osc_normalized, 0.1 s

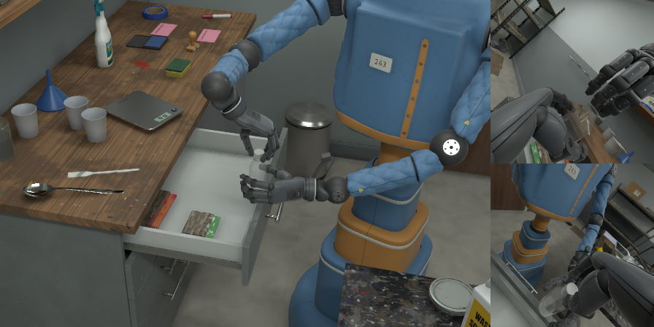R 493 -207 293, -1 1 -100, -53 85 2, 18, tips 17 29 123, 25 64 125, 6 64 124, -14 58 121. L 498 -213 220, -9 -100 0, -100 9 0, 60, tips 17 -9 124, 27 -85 125, 6 -85 125, -16 -85 121. Camera 1606 475 1168, -69 -45 -57, -56 83 2

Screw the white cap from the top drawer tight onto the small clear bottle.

[0.006, 0.043, 0.000, 0.006, 0.001, 0.070, 0.93, 0.000, 0.000, 0.000, 0.000, 0.000, 0.000, 0.000, 0.000, 0.000, 0.000, 0.000, 0.000, 0.000, 0.000, 0.000, 0.000, 0.000, 0.000, -0.11, 0.000, -0.014, 0.000, -0.002, 0.018, 0.000, 0.000, 0.016, 0.000, 0.001, 0.016, 0.000]
